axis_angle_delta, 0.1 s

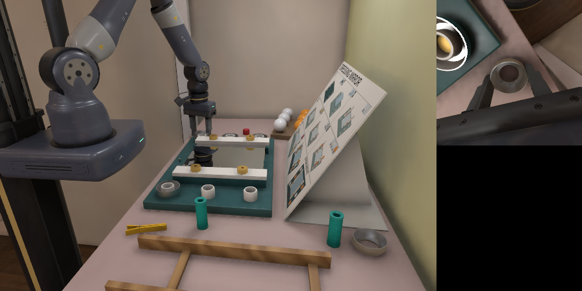R 295 325 15, 0 0 -100, -94 35 0, 53. Base. Camera 558 -658 375, -19 91 -37, 98 18 -5

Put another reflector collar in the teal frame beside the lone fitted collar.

position: 0.0 0.0 1.7; rotation: 0.91 -0.42 0.02 0.1; gripper: 5.1
base: 0.0 0.0 0.0
